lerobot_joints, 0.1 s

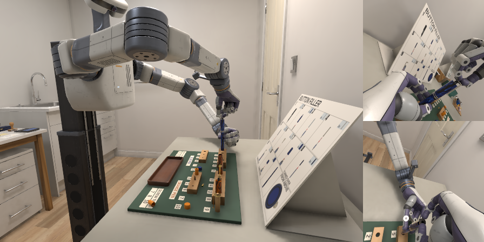R joints 96 25 -104 94 96 -42 6, 544 31 967, -8 2 -100, 47 88 -2, 3, tips 17 33 107, 18 57 108, 6 44 64, -10 42 58, -22 42 53. L joints 68 35 -114 71 36 50 124, 546 36 887, -39 -92 0, -92 39 0, 9, tips 16 -35 125, 23 -58 125, 6 -59 124, -10 -43 56, -22 -41 51. Torso joints 695. Base. Camera 570 -825 1121, -22 96 -18, 97 22 -3
{"right_j1.pos": 96.1, "right_j2.pos": 25.4, "right_j3.pos": -103.9, "right_j4.pos": 93.8, "right_j5.pos": 95.8, "right_j6.pos": -42.4, "right_j7.pos": 6.4, "right_grip.pos": 3, "right_thumb_x.pos": 17.1, "right_thumb_y.pos": 32.5, "right_thumb_z.pos": 107.2, "right_index_x.pos": 18.5, "right_index_y.pos": 57.2, "right_index_z.pos": 108.2, "right_middle_x.pos": 6.4, "right_middle_y.pos": 44.4, "right_middle_z.pos": 64.2, "right_ring_x.pos": -10.5, "right_ring_y.pos": 42.3, "right_ring_z.pos": 57.6, "right_little_x.pos": -21.9, "right_little_y.pos": 41.5, "right_little_z.pos": 52.5, "left_j1.pos": 67.8, "left_j2.pos": 35.3, "left_j3.pos": -113.6, "left_j4.pos": 71.2, "left_j5.pos": 36.0, "left_j6.pos": 50.2, "left_j7.pos": 123.6, "left_grip.pos": 9, "left_thumb_x.pos": 15.6, "left_thumb_y.pos": -34.8, "left_thumb_z.pos": 124.6, "left_index_x.pos": 23.0, "left_index_y.pos": -58.1, "left_index_z.pos": 125.0, "left_middle_x.pos": 6.2, "left_middle_y.pos": -58.8, "left_middle_z.pos": 124.5, "left_ring_x.pos": -10.2, "left_ring_y.pos": -42.9, "left_ring_z.pos": 55.6, "left_little_x.pos": -21.9, "left_little_y.pos": -41.5, "left_little_z.pos": 50.8, "t1.pos": 695.1, "forward.pos": 0.0, "left.pos": 0.0, "turn_left.pos": 0.0}

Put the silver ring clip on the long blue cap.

{"right_j1.pos": 96.1, "right_j2.pos": 25.3, "right_j3.pos": -104.0, "right_j4.pos": 93.8, "right_j5.pos": 95.6, "right_j6.pos": -42.3, "right_j7.pos": 6.6, "right_grip.pos": 0, "right_thumb_x.pos": 16.9, "right_thumb_y.pos": 35.8, "right_thumb_z.pos": 104.9, "right_index_x.pos": 19.4, "right_index_y.pos": 52.5, "right_index_z.pos": 106.0, "right_middle_x.pos": 6.5, "right_middle_y.pos": 44.4, "right_middle_z.pos": 64.1, "right_ring_x.pos": -10.7, "right_ring_y.pos": 42.6, "right_ring_z.pos": 57.5, "right_little_x.pos": -21.5, "right_little_y.pos": 41.5, "right_little_z.pos": 52.5, "left_j1.pos": 67.8, "left_j2.pos": 35.3, "left_j3.pos": -113.6, "left_j4.pos": 71.2, "left_j5.pos": 36.0, "left_j6.pos": 50.2, "left_j7.pos": 123.6, "left_grip.pos": 0, "left_thumb_x.pos": 18.6, "left_thumb_y.pos": -57.8, "left_thumb_z.pos": 116.7, "left_index_x.pos": 21.1, "left_index_y.pos": -44.9, "left_index_z.pos": 119.6, "left_middle_x.pos": 6.2, "left_middle_y.pos": -50.8, "left_middle_z.pos": 121.5, "left_ring_x.pos": -10.5, "left_ring_y.pos": -42.3, "left_ring_z.pos": 56.0, "left_little_x.pos": -21.2, "left_little_y.pos": -40.6, "left_little_z.pos": 51.6, "t1.pos": 695.1, "forward.pos": 0.0, "left.pos": -0.2, "turn_left.pos": 0.0}
